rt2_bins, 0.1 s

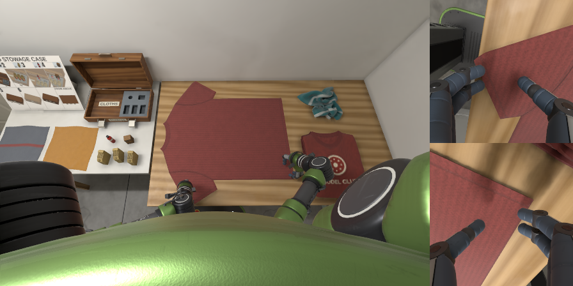R 333 -366 58, 0 0 -100, -87 -50 0, 44, tips 0 -31 145, 12 30 147, -12 30 147. L 205 122 60, 0 0 -100, 99 17 0, 44, tips 0 31 145, 12 -30 147, -12 -30 147. Base. Head 0 68. Camera 88 0 997, 38 0 -93, 0 -100 0

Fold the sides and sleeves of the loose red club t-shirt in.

0 128 128 124 128 128 128 164 128 128 128 128 128 128 128 128 128 129 127 123 128 128 128 164 128 128 128 128 128 128 128 128 128 128 128 128 128 128
